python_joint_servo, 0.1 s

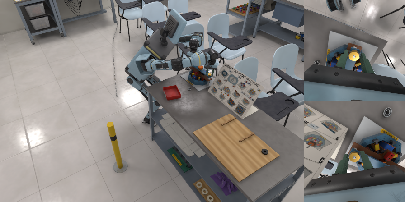R joints 145 11 -98 52 -73 98 123, 655 -115 138, 0 0 -100, -99 -12 0, 37. L joints 136 17 -74 102 104 -106 -119, 447 25 138, 0 -1 -100, 47 88 0, 37. Torso joints 253. Base. Camera 956 -1867 1395, -34 66 -67, 91 42 -4
right.servo_j([2.539, 0.198, -1.716, 0.901, -1.267, 1.716, 2.153])
right.gripper.move(0.037)
left.servo_j([2.380, 0.290, -1.292, 1.782, 1.807, -1.844, -2.083])
left.gripper.move(0.037)
torso.move(0.253)
base.move(0.000, 0.000, 0.000)

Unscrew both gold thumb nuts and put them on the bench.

right.servo_j([2.560, 0.192, -1.750, 0.892, -1.233, 1.707, 2.545])
left.servo_j([2.415, 0.296, -1.323, 1.776, 1.835, -1.818, -2.494])
torso.move(0.250)
